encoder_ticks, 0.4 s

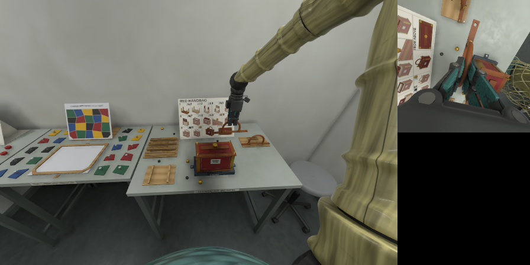R joints 153 20 -1 103 -24 -50 107, 717 -382 239, 1 -2 -100, -98 21 -1, 11. Torso joints 605. Base. Camera 134 -23 648, 78 -21 -59, -26 -97 0
3789,2271,2038,3224,1780,1481,3270,11,605,0,0,2048

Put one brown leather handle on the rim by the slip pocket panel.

3826,2210,2091,3282,1820,1484,3332,1,605,0,0,2048
